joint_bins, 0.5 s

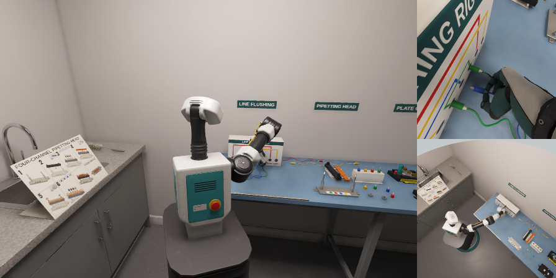R joints -49 132 64 -54 46 -64, 533 -547 39, 42 21 -88, -42 -82 -39, 0, tips 17 36 106, 19 54 108, 7 44 67, -10 41 60, -22 40 55. Torso joints 275. Base. Camera -718 154 746, 91 -24 -34, -26 -97 0

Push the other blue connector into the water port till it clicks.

110 136 101 159 138 107 1 128 128 128 128 128 128 128 128 128 128 128 128 128 128 128 128 128 128 128
